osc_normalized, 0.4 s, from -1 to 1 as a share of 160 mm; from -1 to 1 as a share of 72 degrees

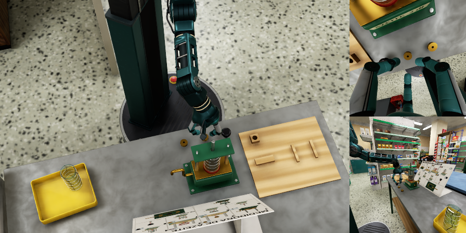R 296 -287 79, 0 1 -100, -98 20 0, 40, tips 0 -29 153, 24 14 153, -25 14 152. Base. Camera 599 -1050 1668, -23 42 -88, 90 42 -4

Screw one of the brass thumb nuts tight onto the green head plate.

[-0.003, 0.000, -0.140, 0.000, 0.000, 0.000, 0.44, 0.000, 0.000, 0.000, 0.000, 0.000, 0.000, 0.000, 0.000, 0.000, 0.000, 0.000, 0.000]
